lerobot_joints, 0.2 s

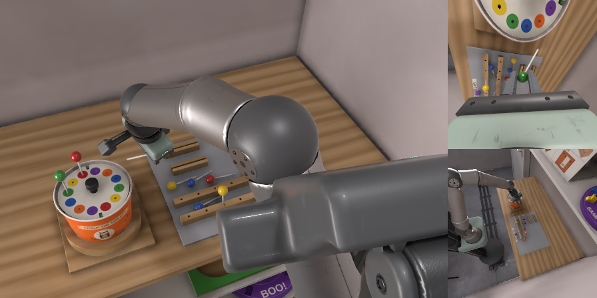R joints -40 19 -22 107 -6 39 96, 549 154 198, 32 -9 -94, 90 33 28, 23. Torso joints 528. Camera -118 286 944, 61 -28 -74, -39 -92 3
{"j1.pos": -39.9, "j2.pos": 19.5, "j3.pos": -22.0, "j4.pos": 107.3, "j5.pos": -6.4, "j6.pos": 38.6, "j7.pos": 95.8, "grip.pos": 21, "t1.pos": 528.1}

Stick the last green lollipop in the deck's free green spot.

{"j1.pos": -46.5, "j2.pos": 20.1, "j3.pos": -25.2, "j4.pos": 103.1, "j5.pos": -18.9, "j6.pos": 48.0, "j7.pos": 97.0, "grip.pos": 0, "t1.pos": 528.1}
